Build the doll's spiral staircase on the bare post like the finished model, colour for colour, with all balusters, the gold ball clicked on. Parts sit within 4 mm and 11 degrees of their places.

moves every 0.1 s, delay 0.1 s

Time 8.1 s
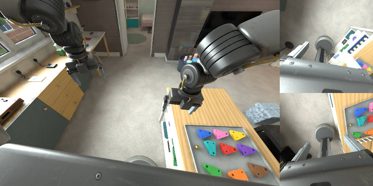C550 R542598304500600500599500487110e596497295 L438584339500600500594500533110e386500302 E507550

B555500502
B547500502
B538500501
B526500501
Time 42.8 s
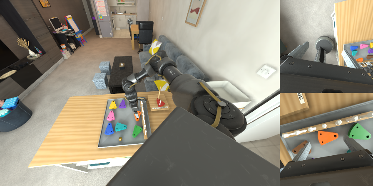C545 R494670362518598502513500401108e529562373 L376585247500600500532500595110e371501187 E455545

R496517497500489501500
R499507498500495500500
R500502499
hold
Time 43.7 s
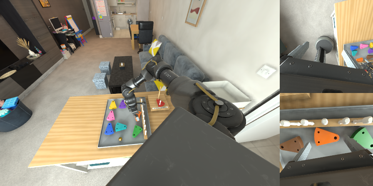C545 R493679361517598504527499404108e524569371 L376585247500600500532500595110e371501187 E455545

R500517500
R500513500501500501500
R500511499
R500506500
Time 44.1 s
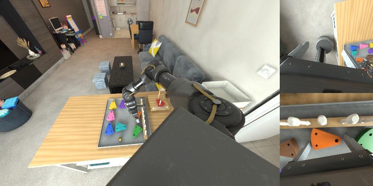C545 R493686361517598505527500404108e523574369 L376585247500600500532500595110e371501186 E455545

hold
hold
R500500500500500500467
hold
hold
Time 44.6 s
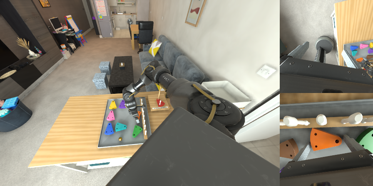C545 R493687361516599505527500404101e522575369 L376585247500600500532500595110e371501187 E455545

hold
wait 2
R492498501
R483497503
R480499504
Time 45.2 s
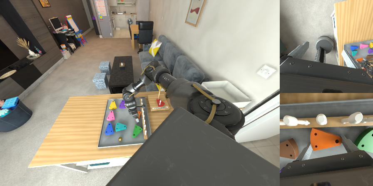C545 R492687361516599505527500404091e521575369 L376585247500600500532500595110e371501187 E455545

R482502503
R490502502
R496500500500499500515
R501500500
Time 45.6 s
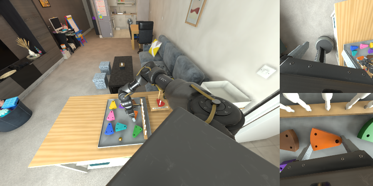C545 R485687362517598505527500404091e516576367 L376585247500600500532500595110e371501187 E455545

hold
hold
hold
hold
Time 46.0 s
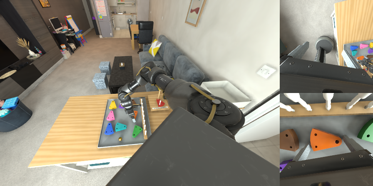C545 R485687362517598505528500404106e515576367 L376585247500600500532500595110e371501187 E455545

R500486500500501500500
R501474500500504500485
R502473503500515500500
R503482504500527500478
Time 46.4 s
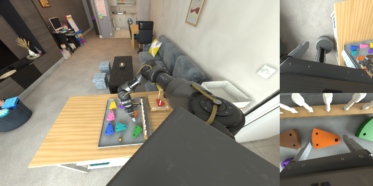C545 R485682363517599505526500403106e517572368 L376585247500600500532500595110e371501186 E455545

R502488505500535500500
R502492505499537500500
R503493506499538500500
R502493506500538500500
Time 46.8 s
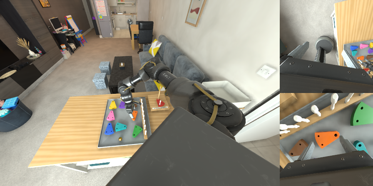C545 R486676364517599497482500402084e522571370 L376585247500600500532500595110e371501187 E455545

R502493505500537500500
R502493504500537500500
R502492505500537500500
R501493506500537500500
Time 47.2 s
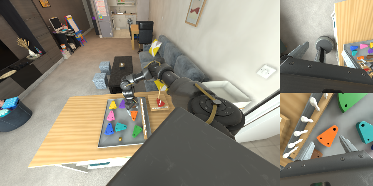C545 R487673367513599489434500425084e528572371 L376585247500600500532500595110e371501187 E455545

R501500506500533500500e514502501
R501507504500528500500e509505500
R501512502500517500500
R500513501
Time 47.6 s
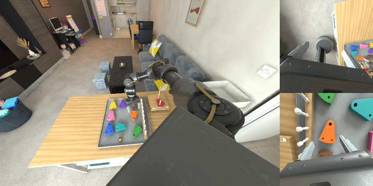C545 R487673369506599484407500463084e534573372 L376585247500600500532500595110e371501186 E455545

R500509500
hold
R500500500
hold
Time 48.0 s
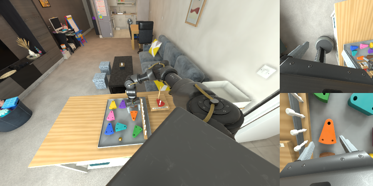C545 R487677369505599484405500468084e534575371 L376585247500600500532500595110e371501187 E455545

hold
R499509500
R498518500
R499521500
R499518501
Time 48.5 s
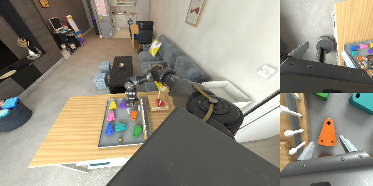C545 R487681369505599484405500468084e532577370 L376585247500600500532500595110e371501187 E455545

R500515500
R500512499
hold
R500502500
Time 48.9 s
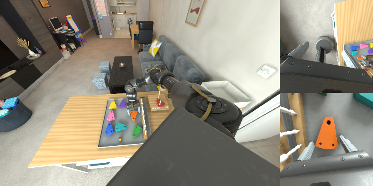C545 R487687369505599484405500468084e530581369 L376585247500600500532500595110e371501187 E455545

hold
R500500500500500500467
hold
hold
hold
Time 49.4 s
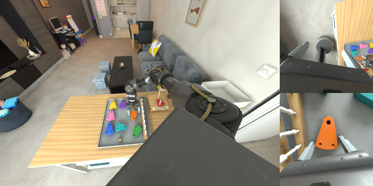C545 R487687369505599484405500468074e530582369 L376585247500600500532500595110e371501187 E455545

hold
hold
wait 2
R500487500
R502472500500501500500
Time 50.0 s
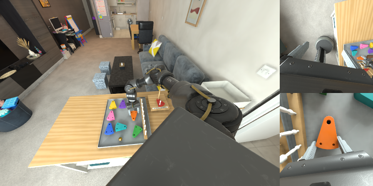C545 R487687369505599484405500468067e530582369 L376585247500600500532500595110e371501187 E455545

R506456502500505500500
R513448504500511500500
R521444508500518500500
R529446510499525499500e543466505
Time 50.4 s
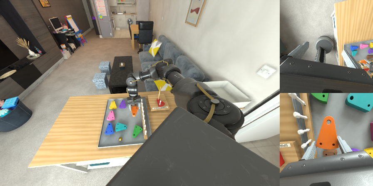C545 R490669370503599484402500478067e538573372 L376585247500600500532500595110e371501187 E455545

R536454513499531499500e548465501
R541462515499536500500
R543468515499538500500
R543469515500538500500
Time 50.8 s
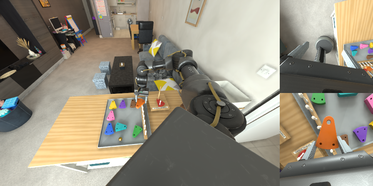C545 R505651376496599484403500523067e558560372 L376585247500600500532500595110e371501187 E455545

R543468516500538500500
R543469516500537500500
R542469516499537500500
R542469517499538500500
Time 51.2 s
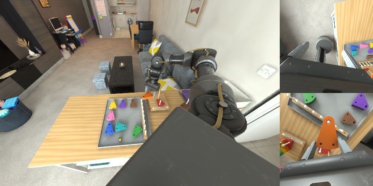C545 R522638382488599488429499570067e580556366 L376585247500600500532500595110e371501186 E455545

R542469517500537499500
R543472517500537499500
R543485516500537500500
R543498516500537500500
